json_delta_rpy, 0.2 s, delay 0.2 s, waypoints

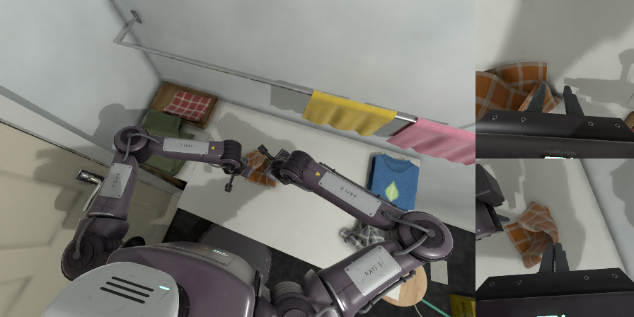R 490 -139 164, 42 17 -89, 82 -49 30, 3. L 450 -7 79, 20 -1 -98, 23 97 3, 32. Base. Camera 215 -129 988, 29 16 -94, 23 -97 -9

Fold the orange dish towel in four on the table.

{"right": {"position": {"x": -0.6, "y": 0.4, "z": -0.3}, "grip": 0.05}, "left": {"position": {"x": -4.1, "y": -10.7, "z": -12.6}, "rotation": {"roll": -1.2, "pitch": 0.3, "yaw": 5.5}}, "base": {"forward": -0.1, "left": -0.2, "turn_left": 0.0}}
